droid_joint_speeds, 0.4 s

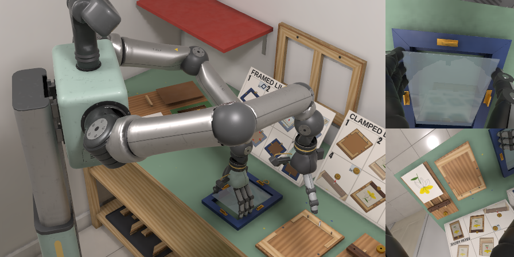R joints 124 37 -131 90 -71 27 47, 581 -296 322, -1 1 -100, -2 100 1, 126, tips 0 -103 125, 23 101 129, 0 101 129, -23 101 129. L joints 78 5 -111 74 -64 3 99, 474 -27 38, -15 -8 -99, -48 88 0, 125, tips 0 72 144, 23 -70 145, 0 -70 145, -23 -70 145. Torso joints 816. Base. Camera -1 -1373 1443, 20 77 -61, 97 -25 -1

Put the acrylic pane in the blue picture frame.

[0.00, 0.00, 0.00, 0.00, 0.00, 0.00, 0.00, 0.00, 0.000, 0.000, 0.000, 0.000, 0.000, 0.000, 0.000, 0.000, 0.000, 0.000, 0.000, 0.000, 0.00, -0.02, -0.01, -0.06, -0.01, 0.02, -0.02, 0.13, 0.000, 0.000, 0.000, 0.000, 0.000, 0.000, 0.000, 0.000, 0.000, 0.000, 0.000, 0.000, 0.000, 0.000, 0.000, 0.000]
